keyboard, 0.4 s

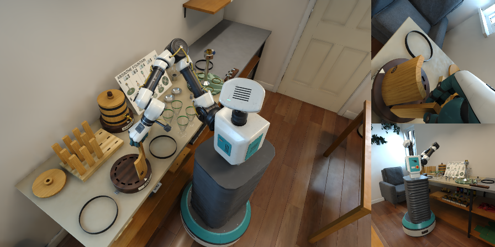R -204 842 634, -15 96 22, -67 6 -74, 10, tips 14 34 125, 21 59 126, 4 59 126, -10 40 66, -22 39 60. Base. Camera 1857, 2 74 68, 100 -3 0

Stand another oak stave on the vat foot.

> a2 f11 s4 x10
